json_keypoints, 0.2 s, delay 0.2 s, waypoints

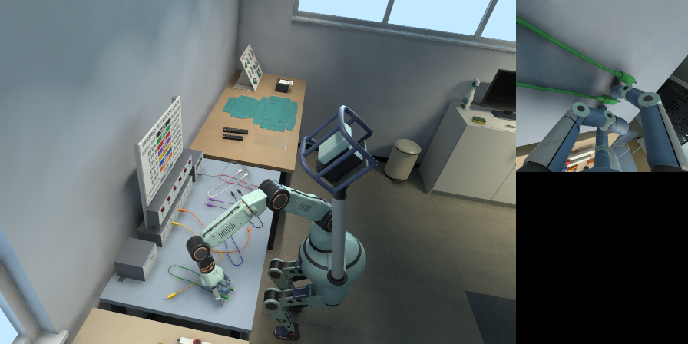R 357 419 11, -40 9 -91, -89 20 41, 33, tips 0 27 107, 20 11 146, -20 11 147. Base. Camera 212 1174 1236, 6 -79 -61, -98 -16 10
{"arm": {"points": [405.6, 407.8, 120.3, 380.7, 413.6, 0.1, 334.0, 423.9, 21.8], "thumb": [0.0, 27.2, 107.2], "index": [20.0, 10.9, 146.4], "middle": [-19.8, 11.3, 146.5]}, "base": [0.0, 0.0, 0.000]}

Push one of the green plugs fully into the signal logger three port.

{"arm": {"points": [405.4, 407.6, 121.9, 378.3, 414.0, 2.9, 336.4, 423.2, 22.2], "thumb": [0.0, 27.1, 107.3], "index": [12.3, 6.8, 147.0], "middle": [-13.8, 7.9, 147.5]}, "base": [0.3, 0.0, 0.000]}
